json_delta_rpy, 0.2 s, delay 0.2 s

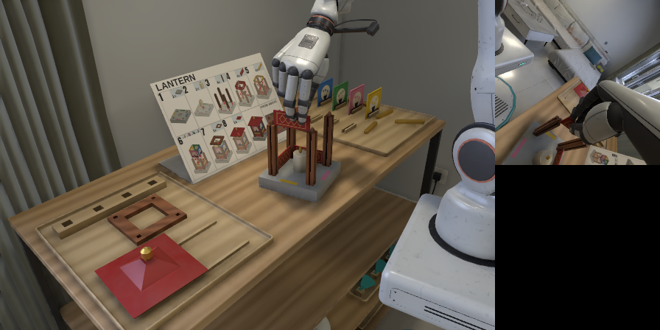R 478 -82 222, 14 9 -99, -5 100 8, 0, tips 21 55 176, 33 75 178, 9 76 178, -15 61 79, -31 59 72. Base. Camera 70 710 585, 51 -71 -49, -83 -56 -6

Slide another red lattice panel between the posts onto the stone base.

{"arm": {"position": {"x": -0.2, "y": 0.3, "z": -0.5}}}
